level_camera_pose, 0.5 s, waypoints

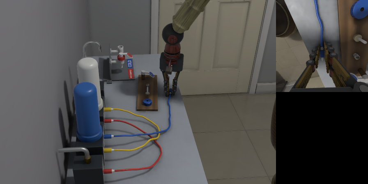R 132 846 1256, 2 99 10, -98 0 17, 13. Camera 1717, 0 56 83, 100 1 0
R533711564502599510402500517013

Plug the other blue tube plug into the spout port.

R532696564499599510401500487000
